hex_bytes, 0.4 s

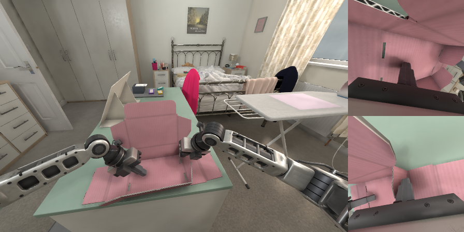R 41 420 349, -39 86 34, 92 35 18, 0. L -126 444 278, 53 84 11, 83 -54 15, 0. Base. Head -8 32. Camera 460, 0 53 85, 100 0 0

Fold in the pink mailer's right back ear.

89660E8E570A836793FFF800800800800800800FD7800800800800800
